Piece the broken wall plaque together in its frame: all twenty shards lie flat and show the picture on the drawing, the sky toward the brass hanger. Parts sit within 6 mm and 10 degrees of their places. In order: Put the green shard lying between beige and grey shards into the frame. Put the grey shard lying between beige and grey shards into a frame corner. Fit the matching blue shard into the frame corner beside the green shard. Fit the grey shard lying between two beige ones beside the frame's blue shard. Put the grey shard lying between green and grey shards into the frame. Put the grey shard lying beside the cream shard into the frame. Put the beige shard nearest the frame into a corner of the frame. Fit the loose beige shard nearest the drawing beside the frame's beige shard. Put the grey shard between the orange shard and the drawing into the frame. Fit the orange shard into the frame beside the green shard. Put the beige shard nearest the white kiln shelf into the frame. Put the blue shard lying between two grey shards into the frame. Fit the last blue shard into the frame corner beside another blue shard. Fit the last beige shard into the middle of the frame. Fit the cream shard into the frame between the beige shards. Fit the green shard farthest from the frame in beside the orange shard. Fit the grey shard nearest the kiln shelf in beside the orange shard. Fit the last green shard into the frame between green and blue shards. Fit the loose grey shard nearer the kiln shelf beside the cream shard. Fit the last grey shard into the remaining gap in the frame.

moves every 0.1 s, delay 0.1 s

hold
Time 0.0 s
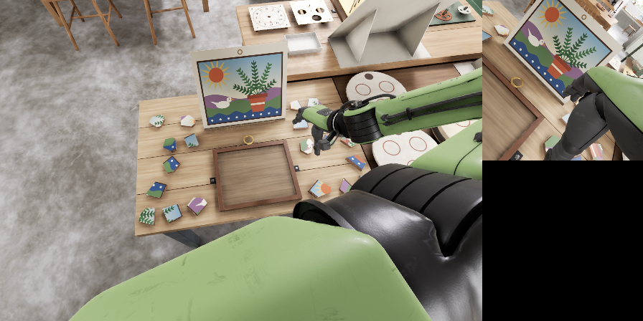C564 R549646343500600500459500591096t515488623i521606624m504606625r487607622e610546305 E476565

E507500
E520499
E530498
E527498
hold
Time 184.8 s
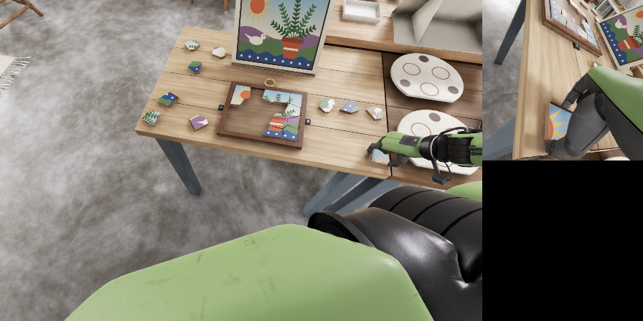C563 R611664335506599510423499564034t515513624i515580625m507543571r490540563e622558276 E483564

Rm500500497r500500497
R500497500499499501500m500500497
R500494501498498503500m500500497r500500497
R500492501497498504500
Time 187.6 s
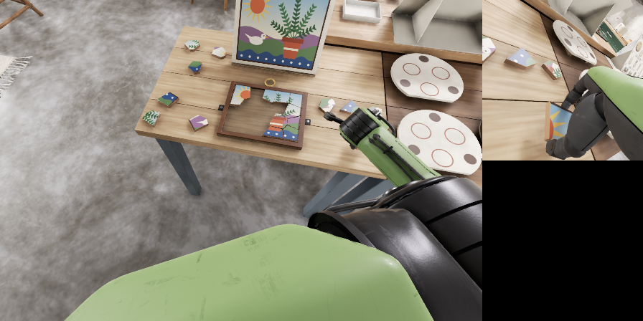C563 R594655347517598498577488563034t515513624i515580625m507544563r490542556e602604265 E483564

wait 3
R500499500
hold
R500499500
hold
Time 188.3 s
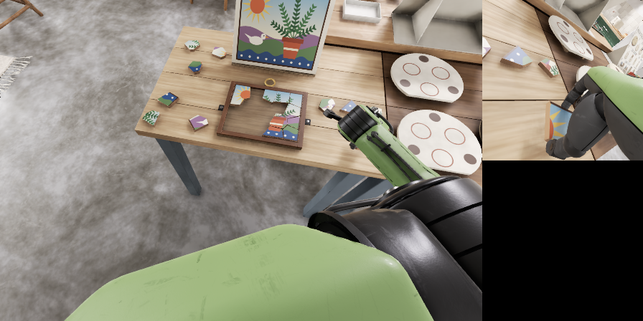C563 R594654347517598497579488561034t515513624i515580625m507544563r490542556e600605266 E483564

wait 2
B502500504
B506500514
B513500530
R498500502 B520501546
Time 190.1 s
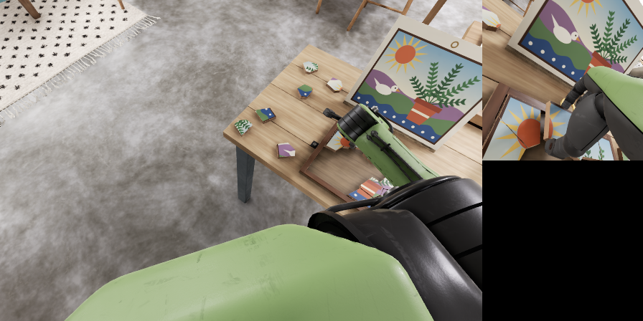C564 R594654347517598497579488561034t516513624i515580625m507545562r490543556e601605266 E483564

hold
hold
R499504500500499500500
R500507499500499501500
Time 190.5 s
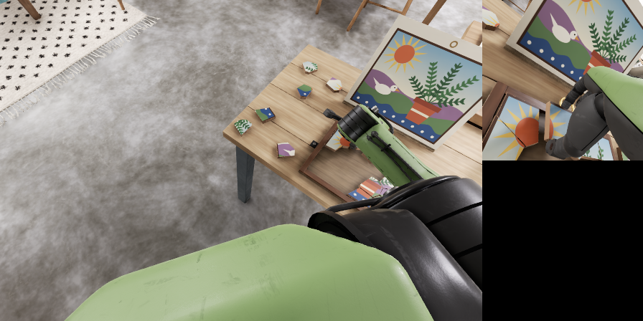C563 R594654347517598497579488561034t515513625i515580625m507545562r490543556e600605266 E483564

R500505499500499501500
hold
hold
hold
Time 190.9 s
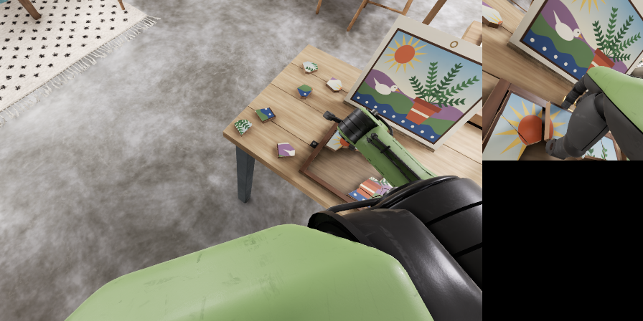C563 R594656347516599497578489562034t515513625i515580625m507545562r490543556e600605266 E483564

R500500500
hold
hold
R499500500
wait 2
R501499499
hold
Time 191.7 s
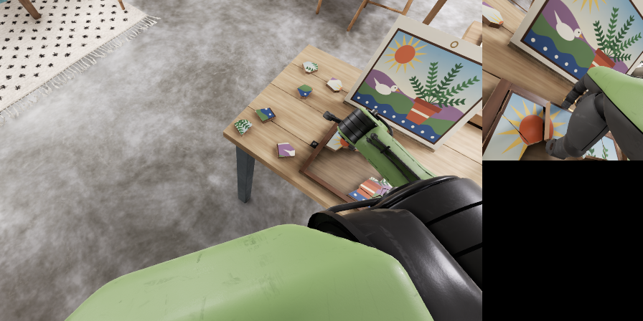C563 R594657346516599497578489562034t515513625i515580625m507545562r490543556e600605265 E483564

R501501499
R500504500
R500506500499500501500
R500506500
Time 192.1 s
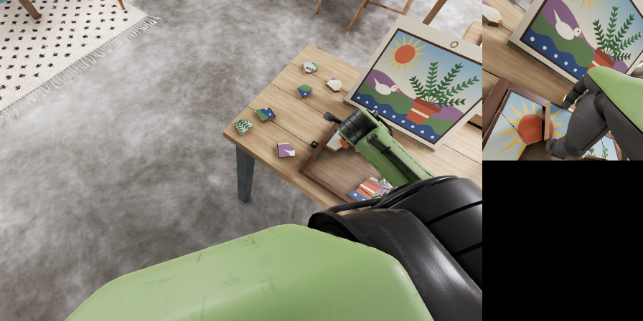C563 R594658346516599497578489562034t515513625i515580625m507545562r490543556e600606265 E483564

R500505500
R500505500500500501500
hold
hold
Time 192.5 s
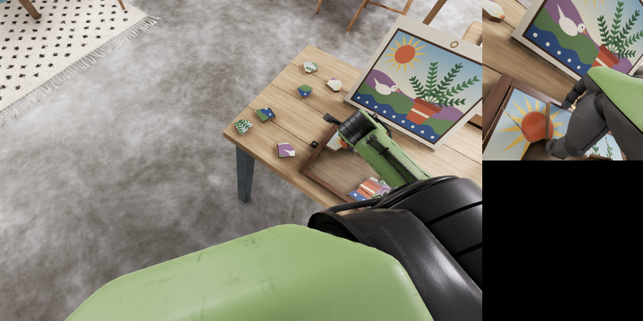C563 R594660346515599496578490562034t515513625i515580625m507545562r490543556e599606265 E483564

hold
R500501500
R500501501
hold
R499501500t501509499i501491499
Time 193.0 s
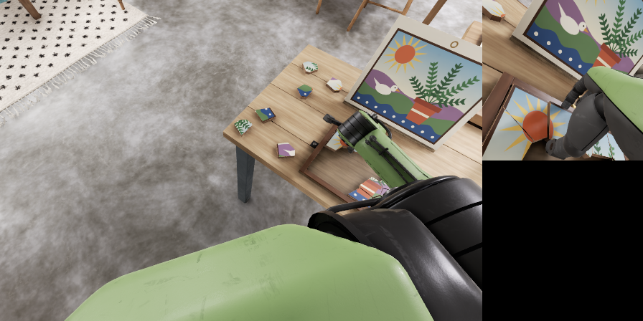C563 R594660347515599496578491562034t515513625i515580625m507545562r490543556e599607265 E483564

Rt500503500i500497500
R500500500t500499500i500501500
Rt500498500i500502500
Rt500497500i500503500
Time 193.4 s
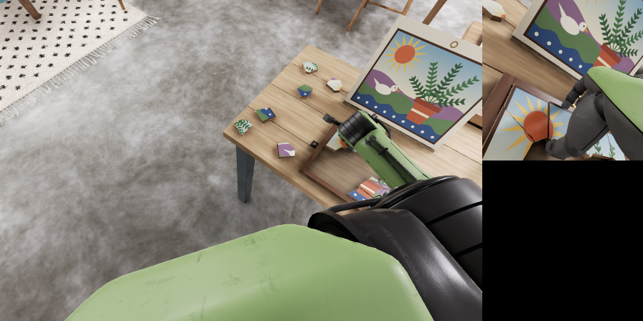C563 R594660347515599496578491562036t515512625i515581625m507545562r490543556e599607265 E483564

hold
Rm500500501
Rm500499505r500498505
Rm500499506r500497506
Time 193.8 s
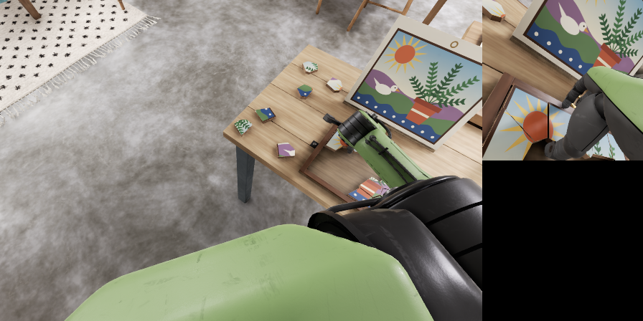C563 R594660347515599496578491562040t515510625i515583625m507545563r490543556e599607265 E483564

Rm500500506r500498508
Rm500500506
Rm500499505r500500504
Rt500501500m500499504
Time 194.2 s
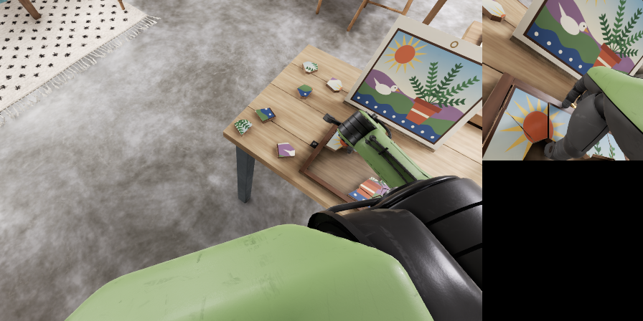C563 R594660347515599496578491562040t515509625i515583625m507544571r490540564e599607265 E483564

hold
hold
R499494500500501499500
R499488501500500498500
R501488508498497497500
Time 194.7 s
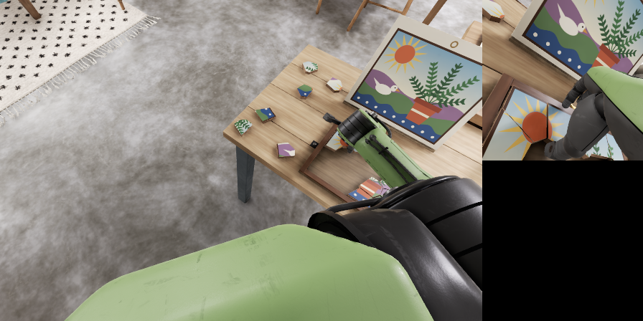C563 R594659347515599496578490561039t515510625i515583625m507543574r490540566e599607265 E483564

R503492515496494496500
R505494523493490495500
R506495528491488495500
R506498529490488495500
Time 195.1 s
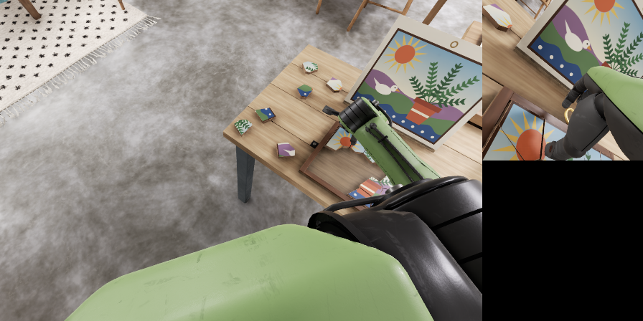C563 R596655354522597491571491570039t515510625i515583625m507543574r490540566e598607270 E483564

R505500525491489496500
R504502518494492498500
R503502511496495499500
R501501505
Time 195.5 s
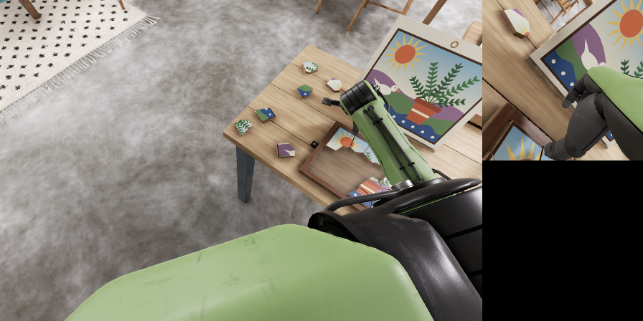C563 R598656363528595483560497580039t515510625i515583625m507543574r490540566e592609279 E483564

R500500502500499500500
R500500500
hold
hold
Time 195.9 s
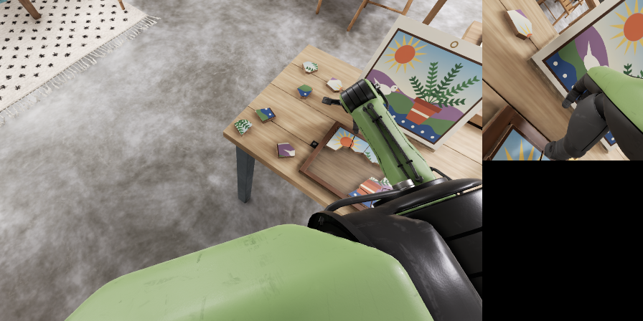C563 R598656364528594483559497581039t515510625i515583625m507543574r490540566e591609280 E483564

hold
B501500497
B502500487
B504500474
R501500499 B507500460
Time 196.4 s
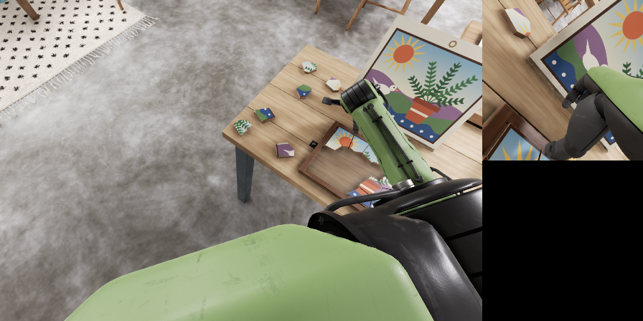C563 R599656363528594483559497581039t515510625i515583625m507543574r490540566e592609279 E483564

B509500448
B511499438
R500500500500500500500 B512499430
B513499425
